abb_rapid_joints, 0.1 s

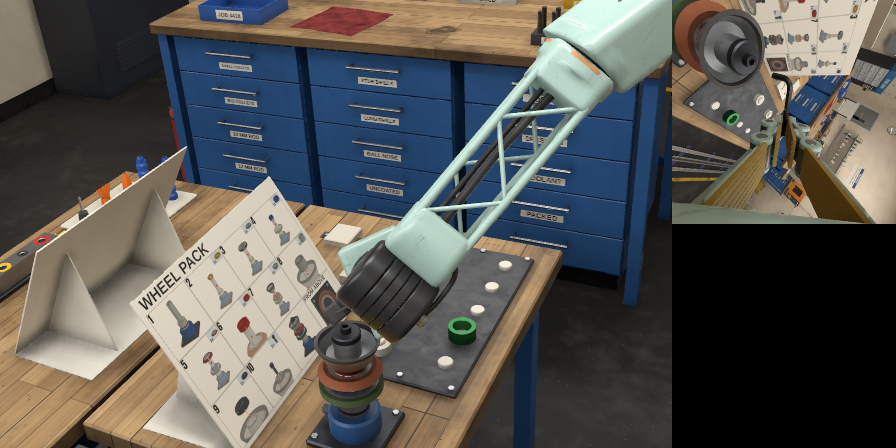R joints -51 48 82 126 -87 26, 736 438 263, 41 -77 -49, 52 -25 82, 7. Torso joints 145. Camera 239 1397 977, 44 -74 -50, -88 -46 -9
MoveAbsJ [-50.9,48.3,82.4,126.5,-86.6,25.8], vmax, fine, tool0;
g_MoveTo 6.8;
Set_torso [145.3];

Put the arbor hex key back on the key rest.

MoveAbsJ [-49.5,47.1,86.3,123.4,-82.0,18.4], vmax, fine, tool0;
g_MoveTo 0.0;
